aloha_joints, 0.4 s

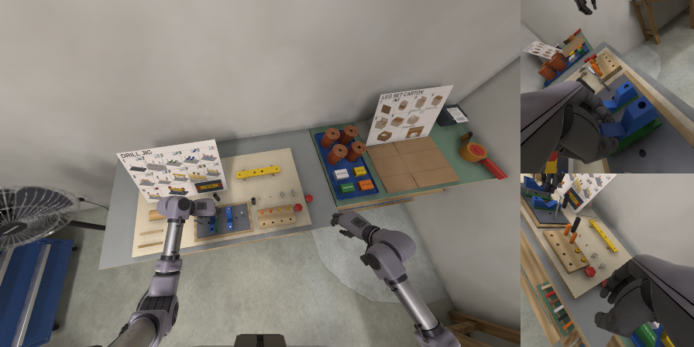R joints -34 41 129 41 -52 -14, 310 -319 187, 0 0 -100, 82 57 0, 22, tips 15 29 124, 22 66 126, 5 65 125, -11 40 66, -27 38 60. L joints -2 11 98 47 -88 -77, 376 229 91, -1 0 -100, -17 98 0, 17, tips 14 -31 124, 22 -63 125, 5 -63 125, -12 -43 56, -28 -40 51. Torso joints 638. Base. Head 0 66. Camera 219 0 928, 41 0 -91, 0 -100 0
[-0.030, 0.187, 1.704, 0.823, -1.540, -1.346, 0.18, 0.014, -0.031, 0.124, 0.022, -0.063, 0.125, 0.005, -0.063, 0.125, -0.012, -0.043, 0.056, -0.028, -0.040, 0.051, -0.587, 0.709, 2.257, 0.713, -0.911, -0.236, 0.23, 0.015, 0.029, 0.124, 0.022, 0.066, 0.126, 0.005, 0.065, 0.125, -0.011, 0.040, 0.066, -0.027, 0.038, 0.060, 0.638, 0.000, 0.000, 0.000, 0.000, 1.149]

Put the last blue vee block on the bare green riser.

[-0.008, 0.183, 1.643, 0.833, -1.538, -1.360, 0.03, 0.020, -0.070, 0.103, 0.020, -0.039, 0.115, 0.005, -0.043, 0.115, -0.012, -0.042, 0.056, -0.028, -0.040, 0.051, -0.586, 0.707, 2.256, 0.713, -0.913, -0.237, 0.22, 0.015, 0.029, 0.124, 0.023, 0.067, 0.125, 0.005, 0.065, 0.125, -0.011, 0.040, 0.066, -0.027, 0.037, 0.059, 0.638, 0.000, 0.000, 0.000, 0.000, 1.149]
